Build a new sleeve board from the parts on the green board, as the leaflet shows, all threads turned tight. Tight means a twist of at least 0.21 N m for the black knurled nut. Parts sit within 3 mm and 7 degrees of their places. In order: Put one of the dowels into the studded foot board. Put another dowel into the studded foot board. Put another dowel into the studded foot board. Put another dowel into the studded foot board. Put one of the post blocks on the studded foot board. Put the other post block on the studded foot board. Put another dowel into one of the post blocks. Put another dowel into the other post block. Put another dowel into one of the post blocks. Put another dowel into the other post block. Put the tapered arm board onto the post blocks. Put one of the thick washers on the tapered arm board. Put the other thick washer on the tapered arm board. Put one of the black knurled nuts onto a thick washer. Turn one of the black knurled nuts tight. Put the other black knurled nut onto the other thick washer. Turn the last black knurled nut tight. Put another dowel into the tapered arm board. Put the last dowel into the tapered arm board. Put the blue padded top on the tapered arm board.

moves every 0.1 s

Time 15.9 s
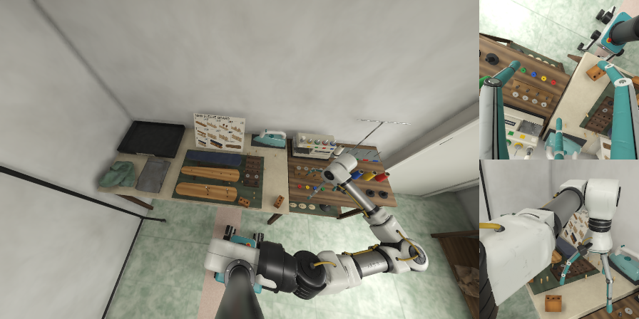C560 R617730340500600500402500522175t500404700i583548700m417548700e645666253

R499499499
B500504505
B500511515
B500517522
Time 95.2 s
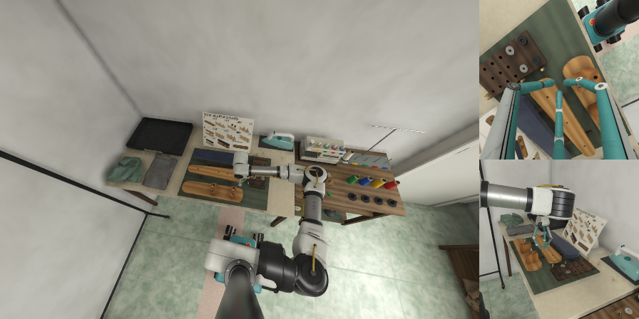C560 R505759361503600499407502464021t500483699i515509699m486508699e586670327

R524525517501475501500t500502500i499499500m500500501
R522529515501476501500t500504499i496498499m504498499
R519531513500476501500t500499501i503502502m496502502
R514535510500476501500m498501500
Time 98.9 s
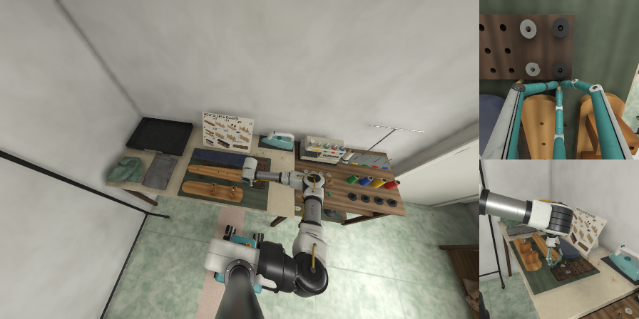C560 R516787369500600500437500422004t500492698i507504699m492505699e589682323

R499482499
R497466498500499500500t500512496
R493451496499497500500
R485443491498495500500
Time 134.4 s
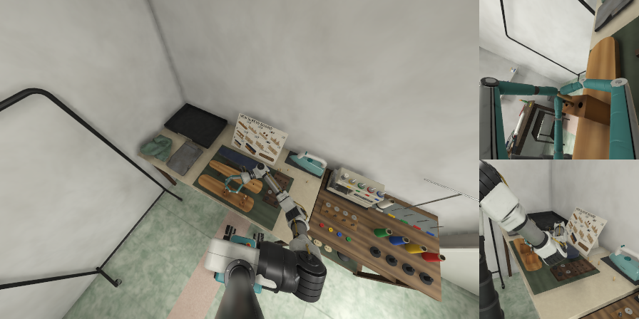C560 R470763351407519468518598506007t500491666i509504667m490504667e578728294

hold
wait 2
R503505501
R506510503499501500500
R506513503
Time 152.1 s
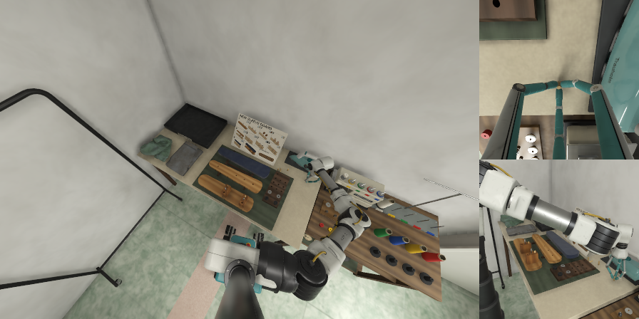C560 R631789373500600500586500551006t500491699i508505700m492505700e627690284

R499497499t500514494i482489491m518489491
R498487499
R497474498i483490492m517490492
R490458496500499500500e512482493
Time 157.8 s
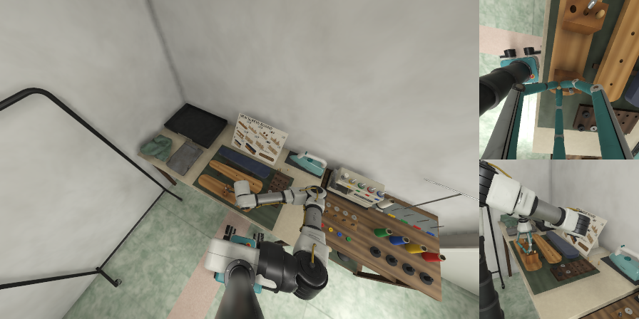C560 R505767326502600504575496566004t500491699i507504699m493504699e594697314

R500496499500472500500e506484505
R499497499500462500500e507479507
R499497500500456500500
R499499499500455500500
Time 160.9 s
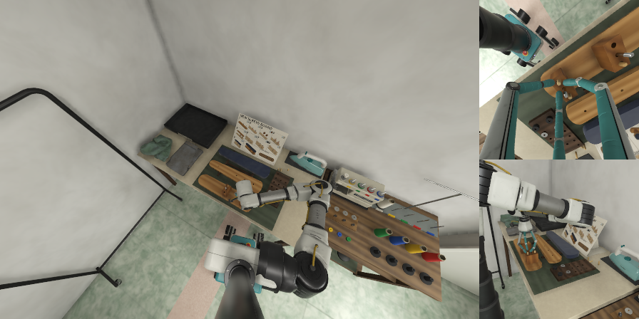C560 R506763326499600504506496600023t500482699i515508699m485509699e597686317

R531469532499494499500i501501500e527466495
R539479540499492500500e532471488
R545489545499491500500
R547495547499491499500
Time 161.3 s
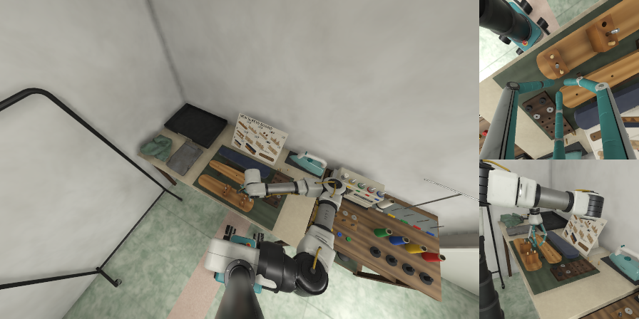C560 R518755339499600503498497600024t500482699i516509699m484509699e607676314

R548500548500491499500
R548502548500491499500t500500501
R548505548500491499500
R547507547500491499500e513490491
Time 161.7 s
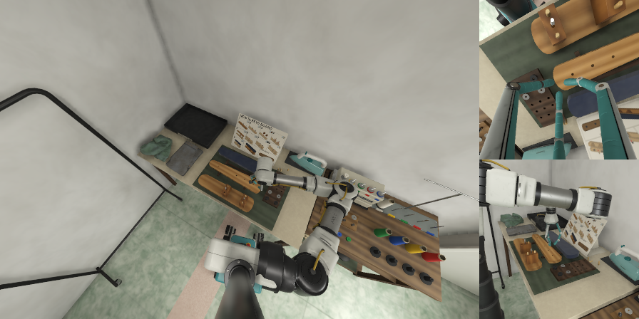C560 R534756355499600502487498599024t500481700i516509699m484509699e614672310

R547509547500491499500
R547511547500491500500
R547513547500491500500
R546515546500491500500
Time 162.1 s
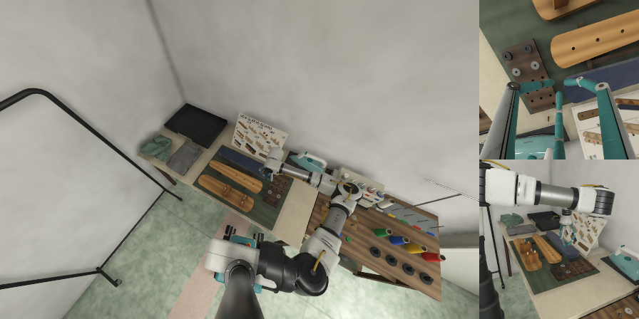C560 R550760371499600501477499597024t500482700i516509699m484509699e616670308

R545518546500491499500
R544520545500490499500
R544524544500490499500e485507511
R542528542500491499500
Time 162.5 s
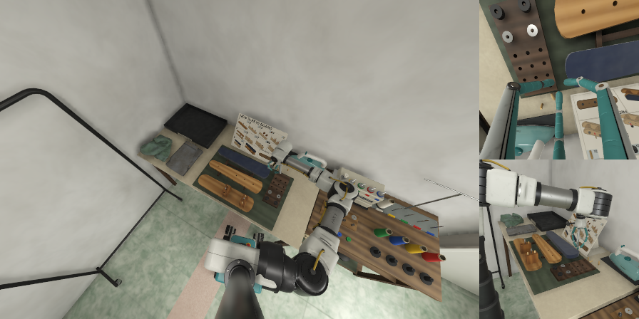C560 R565767387499600500466499594024t500482700i516509699m484509699e612672310

R537535537500491499500
R531540530500492499500
R520539519501494499500
R510533510
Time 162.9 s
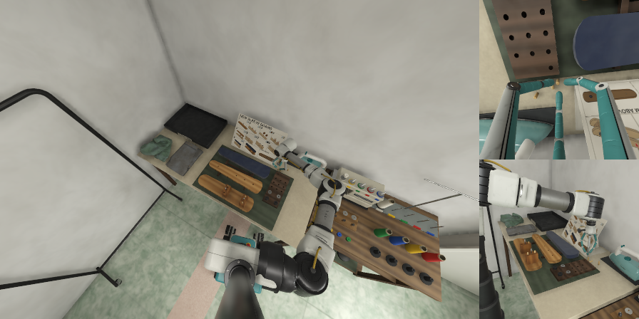C560 R576780398499600499458501591024t500482700i516509699m484509699e604678315

R503521503501498499500
hold
hold
hold
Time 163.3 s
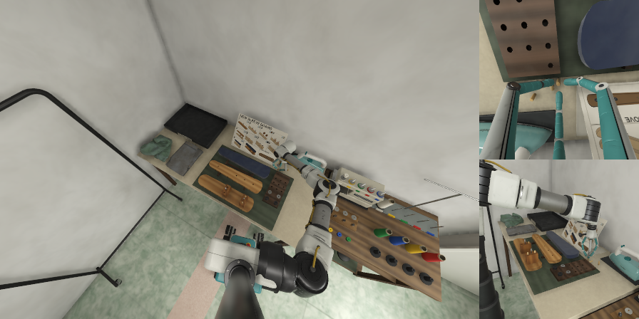C560 R578786399500600500456500590024t500482700i516509699m484509699e601682315

hold
R499501498t500502500i498499501m501499501
R500504498t500504499i496498499m503498499
R500507498t500509497i490495497m509494497
R500508498t500501500i499500500m501499500
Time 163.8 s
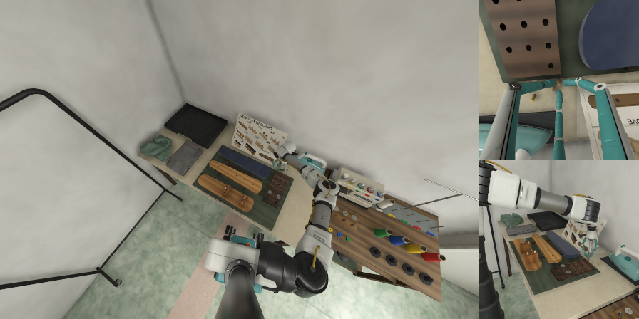C560 R578787399500600500456500590015t500486699i512507698m488507698e601682315

R499508498t500498501
R499506499
R499503499
hold
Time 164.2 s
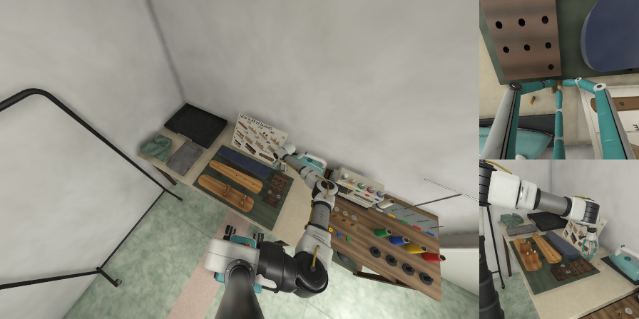C560 R578790399500600500456500590018t500484699i513508699m487507699e600684315

hold
hold
Rt500505500i496497500m504498500
hold
Rt500505500i496497500m504498500
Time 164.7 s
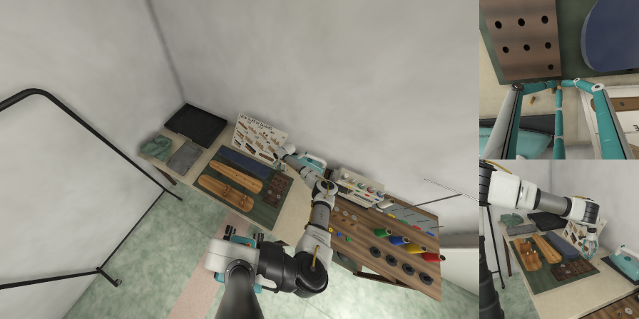C560 R578790399500600500456500590010t500489699i510506700m490506699e600684315

Rt500505500i495498500m504498500
Rt500505500i495498500m504498500
Rt500501500i499499500m501500500
Rt500505498i493495497m507496497
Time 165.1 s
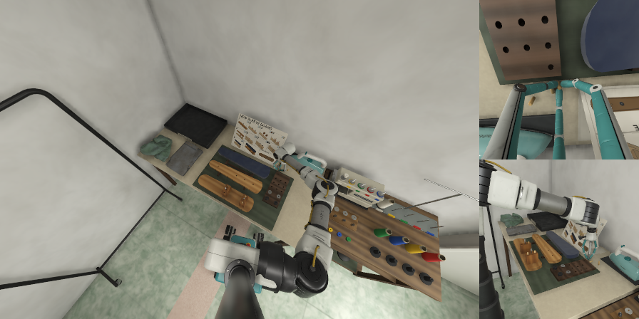C560 R578790399500600500456500590007t500491700i509505700m491506700e600684315

Rt500510495i486491493m514492493
Rt500514494i482490491m518489492
Rm517490492
R499492499
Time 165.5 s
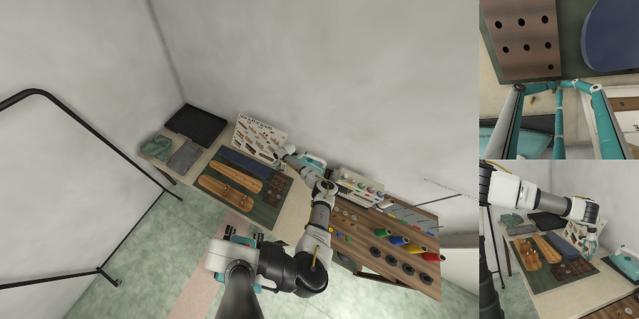C560 R578790399500600500456500590004t500492699i508504699m492505699e600684315

R499481499e506489500
R495465497501502500500e514481498
R487452493501504500500e519475495
R475447487501507500500e519474495
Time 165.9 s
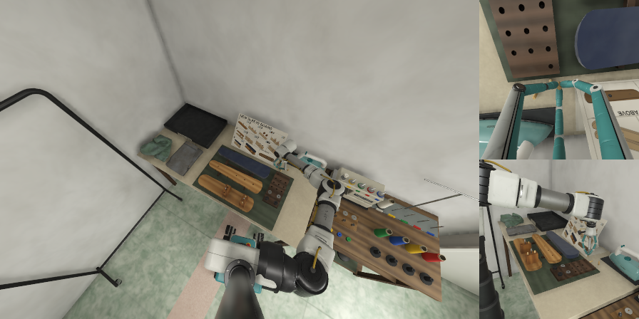C560 R576778398500600501459499591004t500492699i508504699m492505699e605678314

R462449480500508500500
R452457475500509500500
R446464472500509500500
R442471470500510500500
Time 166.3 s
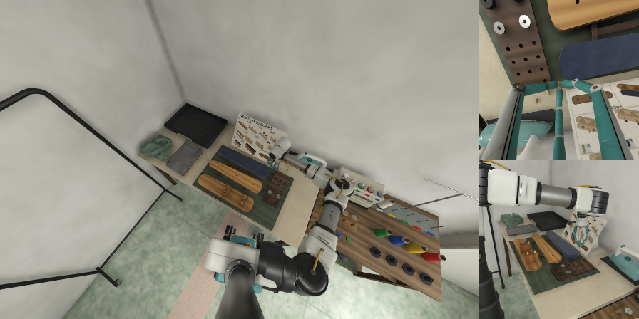C560 R560764390500600502468498595004t500492699i508504699m492505699e609671313

R440475468500510500500
R438480468500510500500e492494507
R438482468500509500500
R437485468500509501500
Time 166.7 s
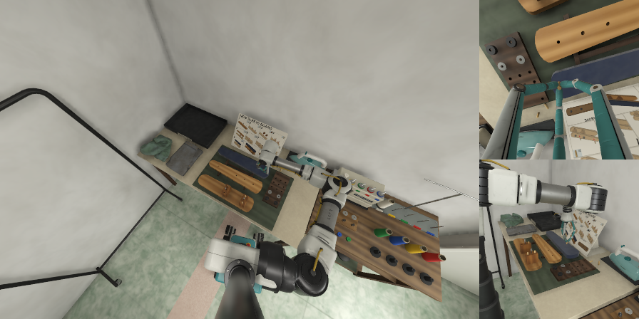C560 R540758379501600502479498598004t500492699i508504699m492505699e607669316

R437487467501509501500
R437489467501510501500
R437491467501510500500
R437492467500510500500e469504517
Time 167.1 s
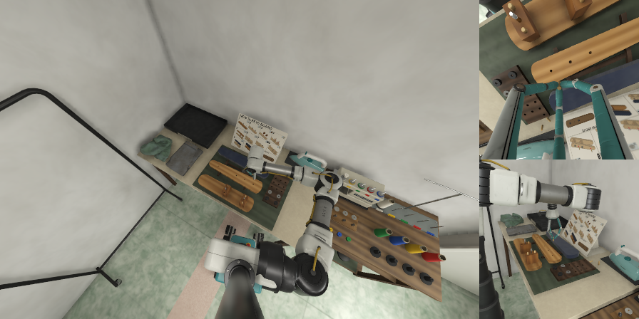C560 R520754369501600504491497599004t500492699i508504699m492505699e599671320

R436494467500509500500e466504517
R436496467500509500500e462505517
R436498467501509501500e460510515
R436500467501510501500e457511514
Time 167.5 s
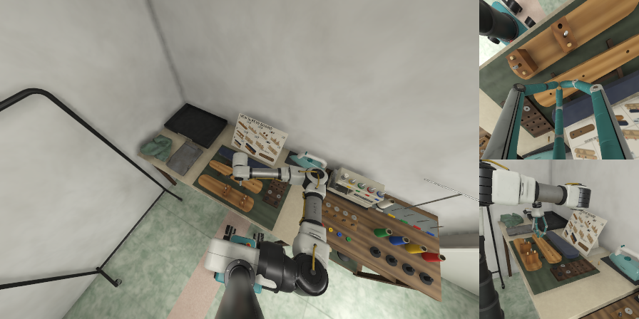C560 R499753357501600504501496600004t500492699i508504699m492505699e587673326

R436503467501510501500e453512513
R438506467501510501500
R440512469501509500500
R451517474501507500500
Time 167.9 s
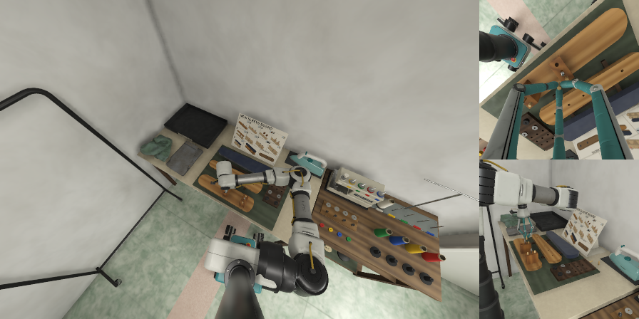C560 R479756347501600505513495599004t500492699i508504699m492505699e571677330

R468523483501505500500
R484521491
R494514496
Rt500511496i482491492m516489492
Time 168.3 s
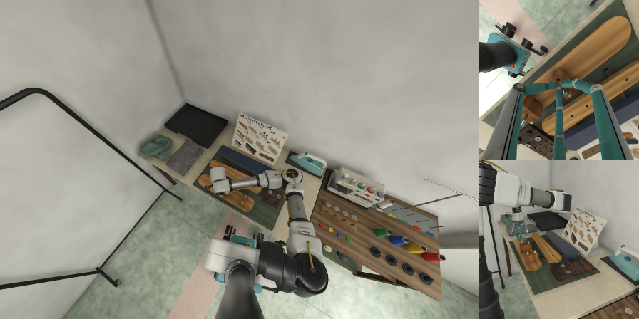C560 R473762344501600505516495599004t500492699i508504699m492505699e563682330

hold
hold
hold
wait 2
R500502500498500502500
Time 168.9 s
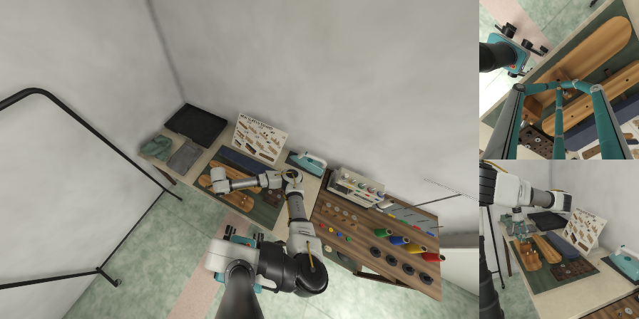C560 R473763344501600505516495599004t500492699i507504699m492504699e563683329

R501506500497500503500
R501508500
R500509499
R499509499
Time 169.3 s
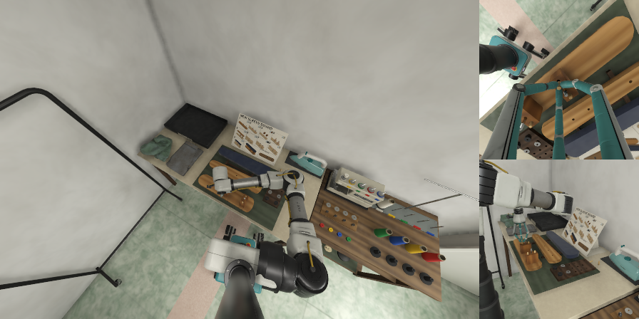C560 R474765344498600503516498599004t500492699i507504699m492504699e565684329

R499508499
R499506499
hold
hold
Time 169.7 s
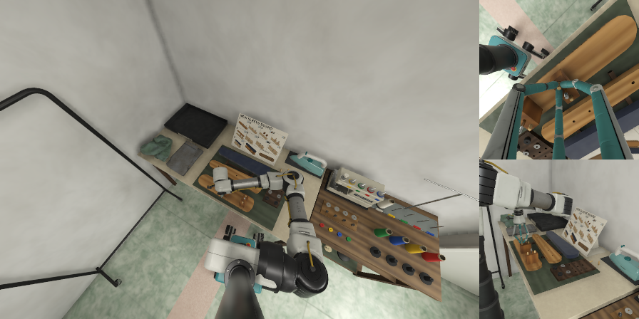C560 R474767344498600503516498599004t500492699i507504699m492504699e565685328

hold
R499499499500507500500
R499497499500515500500
R498496499500528500500e499505498
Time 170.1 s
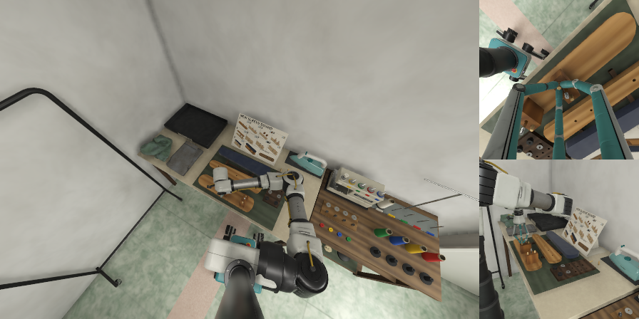C560 R474767344498600503522498597004t500492699i507504699m492504699e565686328

R498497500500538500500e497509497
R498498499500544500500i483490492m517491493
R498499499500545500500
R499499500500537500500
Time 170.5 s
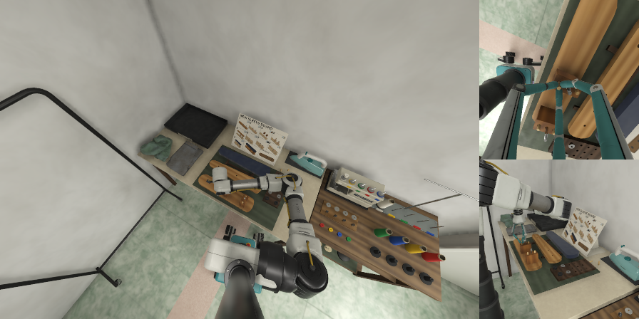C560 R473766344499600503564498577004t500492699i507504699m492505699e564690327

R499499500500528499500
R499502500500516499500
R498504499
R499504499
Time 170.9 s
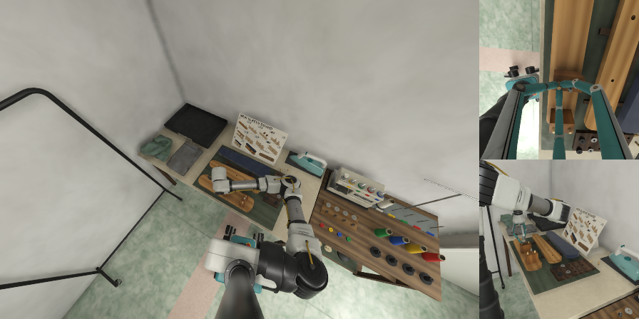C560 R474767344501600503581498559004t500492699i507504699m492505699e563693325

R499502499
hold
hold
hold
R499502499
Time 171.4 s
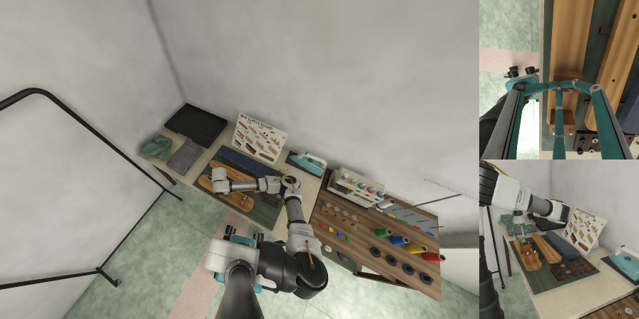C560 R474767344501600503581498559004t500492699i507504699m492505699e563694325

R499504499
R499506499
R499506500e501500500
hold
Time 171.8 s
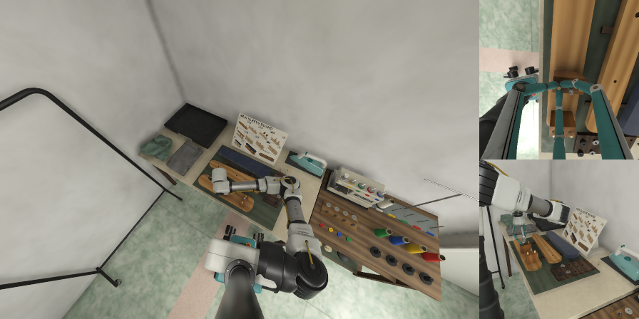C560 R474769344501600503581498559004t500492699i507504699m492505699e563694325

hold
hold
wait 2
Rt500506498i491495496m508495497
R499499499t500501500i500500501m500500501
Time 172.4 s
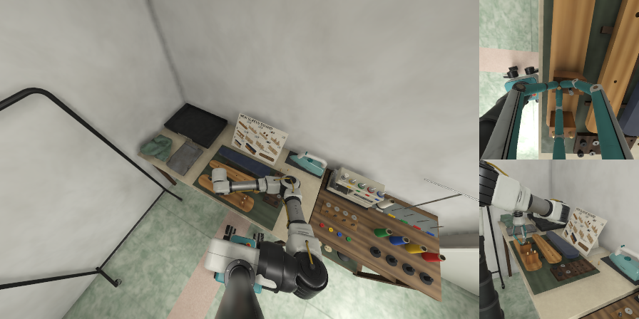C560 R474769344501600503581498559005t500492699i508504699m492505699e563694325

Rt500499500i501500500m499501500
R499500499t500498500i501501500m499501500
Rt500498499i501501499m498501499
R499498499t500497500i502501500m498501500
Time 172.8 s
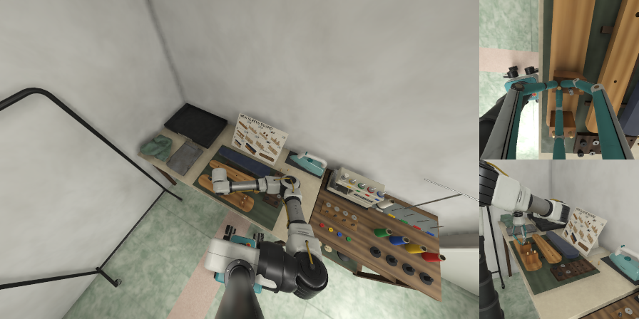C560 R474769344501600503581498559009t500489699i510505699m490506699e563694325

R499488499t500491500i509505500m491505500
R500478502t500486500i513508500m487507500
R506472516500496500500t500483500i515509500m485509500
R514473532500491500500t500483500i515509500m485509500
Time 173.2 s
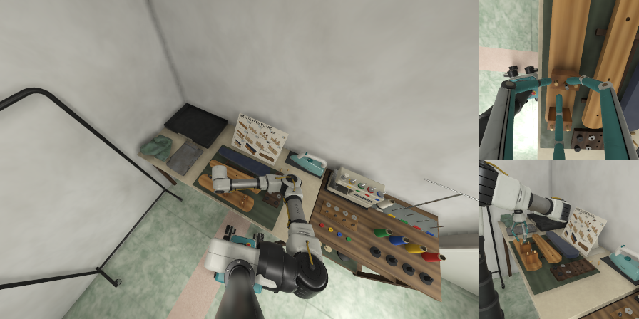C560 R475763346501600503580498560043t500472699i524514699m476514699e564691326

R522482546499487500500t500483500i515509500m485509500e513476507
R525491554499485500500t500483500i515509500m484509500e512479506
R527501558499485500500t500483500i516509500m484509500e509484504
R527508558499485500500t500483500i516509500m484509500e504489503
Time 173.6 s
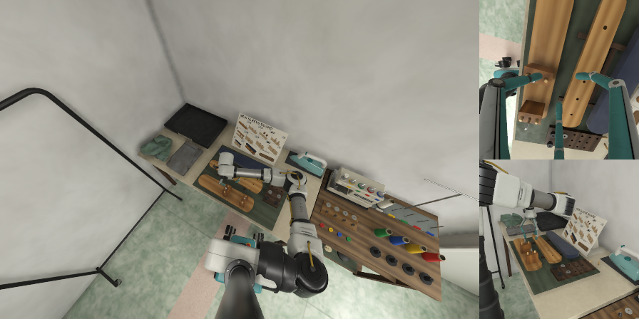C560 R483761364500600502568499573087t500450699i543525700m456525699e568685328

R527514557499485500500t500483500i516509500m485509500
R525521554499485500500t500482500i515509500m485509500
R522529547500485500500m490506500
R518536538500486500500m495503500
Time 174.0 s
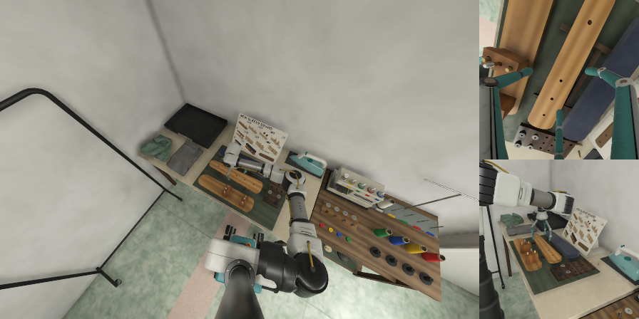C560 R491769382500600500555500584127t500430699i560535700m440535699e566683329

R512536525500490500500
R506531512501494500500
R501519504
hold
